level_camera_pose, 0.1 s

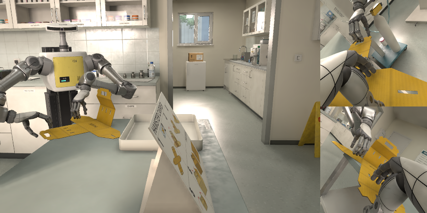R -614 401 1242, 42 87 27, 73 -50 46, 63, tips 12 12 134, 25 91 136, 6 90 135, -11 90 131. L -491 384 1482, 6 100 2, 34 -4 94, 69, tips 12 -8 134, 25 -94 135, 6 -93 135, -11 -94 131. Base. Camera 1236, 0 22 97, 100 2 0
R346600560542587527573450546063t500500500i500500500m500500500r500500500 L377596621506600502534496594069t500500500i500500500m500500500r500500500 B500500500

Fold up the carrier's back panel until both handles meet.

R350601563544585528572448545056t501504500i500496500m500495500r500495500 L377600620506600502534496594070
